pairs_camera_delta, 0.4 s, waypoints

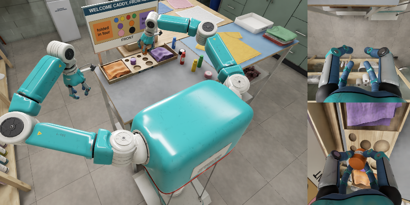R -58 -346 1110, -24 42 87, -25 84 -48, 33, tips 0 -24 123, 22 0 123, 0 23 123, -25 0 123. L -334 -47 787, -1 63 77, 97 19 -14, 40, tips 0 27 123, 27 0 123, 0 -27 123, -27 0 123. Base. Camera 747, 2 -63 -78

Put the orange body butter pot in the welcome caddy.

R: position x=-1 y=+27 z=+33 rotation rx=+0.0 ry=-0.1 rz=+0.0 grip=-15 thumb thumb_x=+0 thumb_y=+12 thumb_z=-5 index index_x=-17 index_y=+0 index_z=-8 middle middle_x=+0 middle_y=-16 middle_z=-7 ring ring_x=+17 ring_y=+0 ring_z=-7 | L: position x=+0 y=+0 z=+0 grip=+1 thumb thumb_x=+0 thumb_y=+1 thumb_z=+0 index index_x=+1 index_y=+0 index_z=+1 middle middle_x=+0 middle_y=+0 middle_z=+0 ring ring_x=+0 ring_y=+0 ring_z=+0 | base forward=+0 left=+0 turn_left=+0.0
